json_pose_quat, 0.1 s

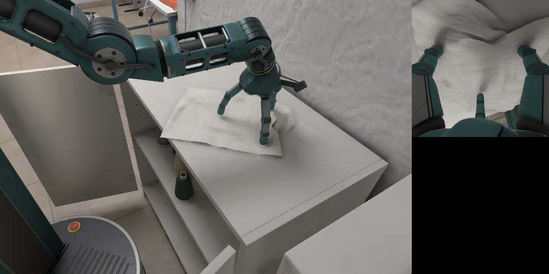R 536 343 817, -7 0 -100, -52 -85 3, 148, tips 0 -82 153, 72 41 153, -71 41 153. Camera 570 -262 1287, -19 72 -67, 97 26 1
{"arm": {"position": [0.536, 0.343, 0.817], "rotation": [0.008, 0.962, -0.272, -0.033], "gripper": 0.148, "thumb": [0.000, -0.082, 0.153], "index": [0.072, 0.041, 0.153], "middle": [-0.071, 0.041, 0.153]}}

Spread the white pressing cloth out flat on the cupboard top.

{"arm": {"position": [0.562, 0.324, 0.815], "rotation": [0.005, 0.934, -0.355, -0.034], "gripper": 0.147, "thumb": [0.000, -0.081, 0.152], "index": [0.071, 0.041, 0.153]}}
